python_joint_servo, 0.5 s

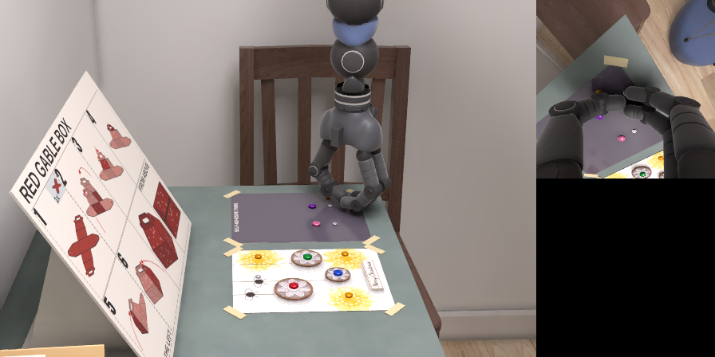R joints -10 118 -28 132 -44 -2 27, 394 -591 807, 0 0 -100, -16 99 0, 0, tips 0 -12 157, 15 9 159, -15 8 159. Torso joints 638. Base. Camera 1353 212 1426, -63 -66 -42, -73 69 1
arm.servo_j([-0.173, 2.054, -0.493, 2.303, -0.762, -0.039, 0.471])
arm.gripper.move(0.000)
arm.move_thumb(0.000, -0.012, 0.157)
arm.move_index(0.015, 0.009, 0.159)
arm.move_middle(-0.015, 0.008, 0.159)
torso.move(0.638)
base.move(0.000, 0.000, 0.000)

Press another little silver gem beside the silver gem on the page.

arm.servo_j([-0.156, 2.079, -0.503, 2.310, -0.754, -0.019, 0.475])
arm.move_thumb(0.000, -0.008, 0.156)
arm.move_index(0.015, 0.006, 0.158)
arm.move_middle(-0.015, 0.006, 0.158)
torso.move(0.640)
